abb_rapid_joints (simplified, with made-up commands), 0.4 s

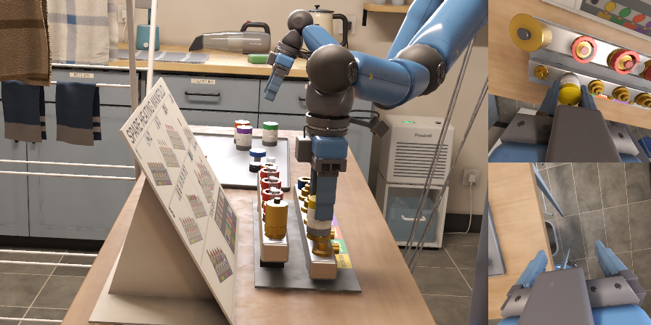R joints 17 12 119 6 -111 -13, 518 -323 953, 34 0 -94, 0 -100 0, 94. L joints 54 54 48 0 -102 -48, 455 727 957, 0 0 -100, 10 -99 0, 39. Torso joints 667. Base. Camera 581 1864 1338, 0 -96 -27, -100 -1 5
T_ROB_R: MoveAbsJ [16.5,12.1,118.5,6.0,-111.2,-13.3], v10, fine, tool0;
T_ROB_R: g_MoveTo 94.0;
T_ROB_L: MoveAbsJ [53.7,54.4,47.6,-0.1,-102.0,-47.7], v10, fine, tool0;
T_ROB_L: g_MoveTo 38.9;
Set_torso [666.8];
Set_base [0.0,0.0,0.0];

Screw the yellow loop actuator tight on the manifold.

T_ROB_L: MoveAbsJ [53.6,54.6,47.6,-0.1,-102.1,-92.3], v10, fine, tool0;
T_ROB_L: g_MoveTo 29.2;
Set_base [0.1,0.0,0.0];
